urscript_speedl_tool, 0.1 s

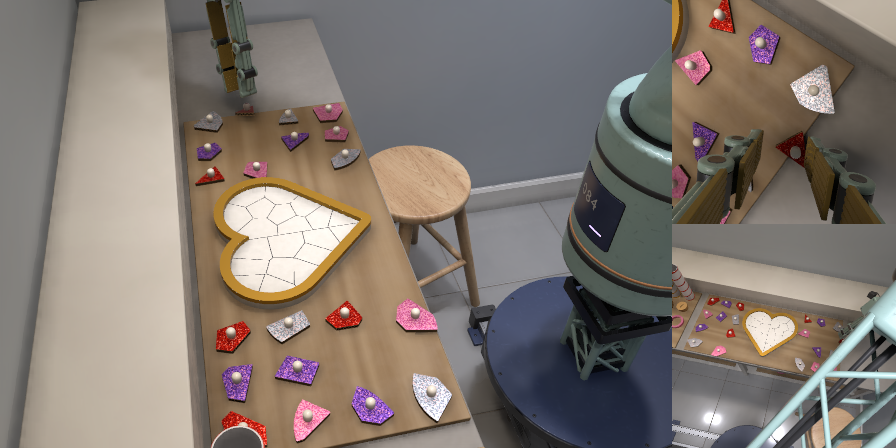R -194 697 1120, 12 96 -27, -61 28 74, 47. Base. Camera 783, -1 70 72, 100 1 0

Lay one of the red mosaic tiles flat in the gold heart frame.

speedl(in_tool([-0.002, 0.032, 0.007, 0.00, 0.10, -0.16]), a=5)
rq_move(220)
set_base([0.000, 0.000, 0.00])
